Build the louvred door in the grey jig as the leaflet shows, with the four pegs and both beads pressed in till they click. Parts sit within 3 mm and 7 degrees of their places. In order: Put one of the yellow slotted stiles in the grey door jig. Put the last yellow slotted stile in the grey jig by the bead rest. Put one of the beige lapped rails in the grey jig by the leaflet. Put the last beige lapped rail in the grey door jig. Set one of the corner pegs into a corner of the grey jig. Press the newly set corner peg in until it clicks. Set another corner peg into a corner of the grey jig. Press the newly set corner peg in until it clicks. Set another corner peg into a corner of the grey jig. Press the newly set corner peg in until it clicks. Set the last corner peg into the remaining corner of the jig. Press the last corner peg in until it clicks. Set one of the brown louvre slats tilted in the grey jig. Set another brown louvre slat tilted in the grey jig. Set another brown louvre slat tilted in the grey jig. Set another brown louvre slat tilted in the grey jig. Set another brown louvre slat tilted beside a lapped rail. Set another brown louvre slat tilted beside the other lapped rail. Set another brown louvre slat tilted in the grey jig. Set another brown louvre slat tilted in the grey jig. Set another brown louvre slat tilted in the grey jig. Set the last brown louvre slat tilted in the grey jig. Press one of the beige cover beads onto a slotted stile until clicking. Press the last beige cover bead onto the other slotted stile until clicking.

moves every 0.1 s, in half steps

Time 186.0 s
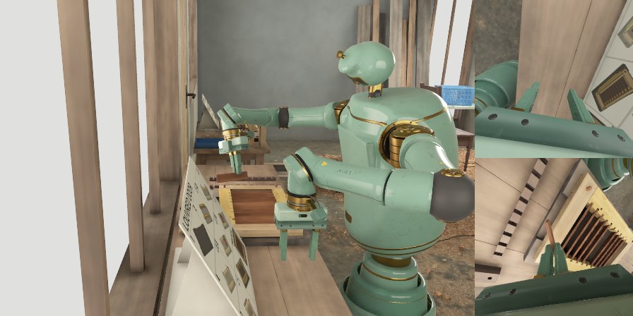C515 R503616615515592465571465439005e550575681 L537620469500600500400500493056e595563427

R556492411480552478500
R555492413482552478500
R555492413481552480500
R555494413481550480500
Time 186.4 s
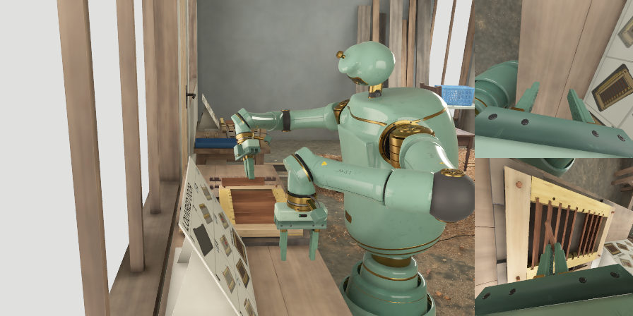C515 R514614596512585448538448424005e552578682 L537620469500600500400500493056e595563427

R551498412481548480500
R542510420485540485500
R529520432488528490500
R517526452493514495500
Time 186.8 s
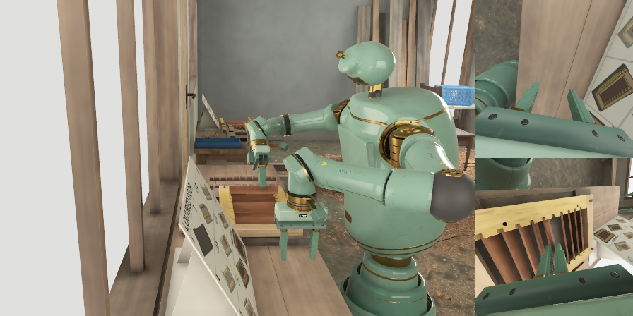C515 R522616579505577437509437423005e551583680 L537620469500600500400500493056e595563427

R508526471
R503514484
hold
hold
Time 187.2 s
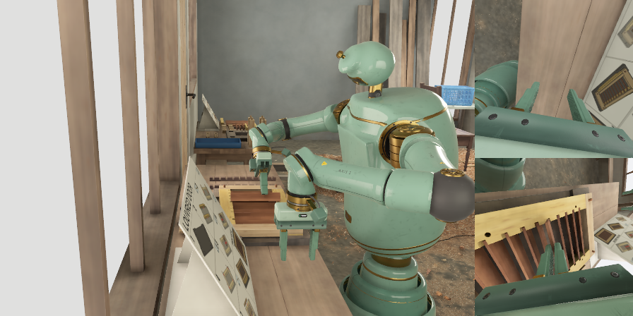C515 R523620575504577436507436424005e550586678 L537620469500600500400500493056e595563427

hold
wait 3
R501506496
R500512492
R500514488
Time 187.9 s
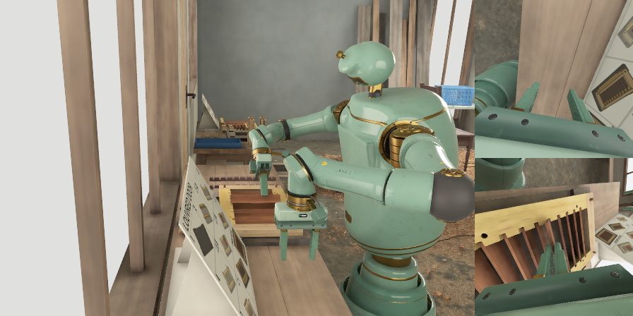C515 R523622574504577436507436424005e550586677 L537620469500600500400500493056e595563427

R502514488
R503518484
R504524480
R502524478
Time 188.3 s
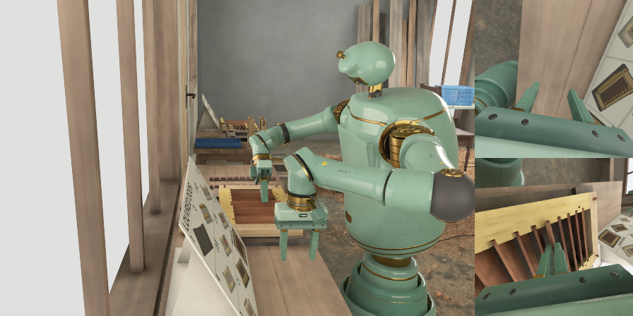C515 R524626570504576436507436424005e549589674 L537620469500600500400500493056e595563427

R501522482
R502512490
hold
hold
R502500500500500500515
